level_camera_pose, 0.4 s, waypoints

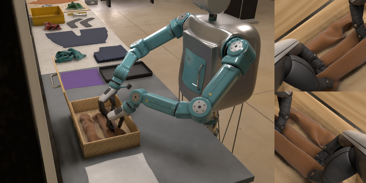R -152 843 1282, 9 98 -18, -89 0 -45, 12, tips 17 27 125, 22 54 126, 9 54 127. L -109 844 1167, -6 98 20, 96 0 27, 12, tips 17 -28 125, 21 -55 126, 9 -55 126. Base. Camera 1736, 0 48 87, 100 0 0
R462711570509598482411500455012t500500500i500500500m500500500 L473711542494598520596500527012t500500500i500500500m500500500 B500500500

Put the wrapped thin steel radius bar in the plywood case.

R463714571509598482411500455000t503541483i497475488m496484491 L474714542495598520596500527000t503458481i498525487m496514492
